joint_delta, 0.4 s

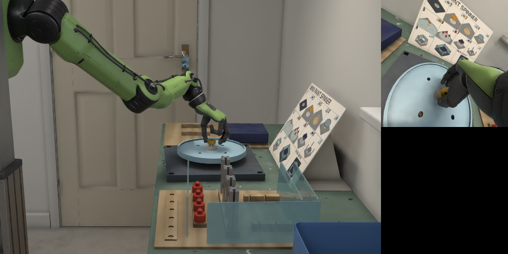R joints 25 40 61 -86 81, 471 -598 96, 0 1 -100, -14 -99 -1, 35, tips 11 18 125, 23 67 125, 6 69 125, -10 40 66. Torso joints 764. Base. Camera -1298 -684 627, 96 9 -27, 10 -100 1

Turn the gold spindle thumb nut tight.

R477488560463517496t505505500i500502501m500501500r500500499 B500500500
